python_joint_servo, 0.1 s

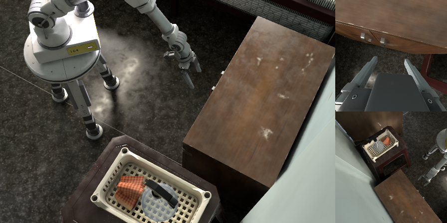R joints -70 53 -7 94 5 14 9, 289 539 543, 20 27 -94, 80 -60 0, 80. Torso joints 35. Camera 1090 240 1987, -42 9 -90, 26 97 -3
arm.servo_j([-1.230, 0.932, -0.129, 1.640, 0.084, 0.238, 0.161])
arm.gripper.move(0.080)
torso.move(0.035)

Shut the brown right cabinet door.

finish()
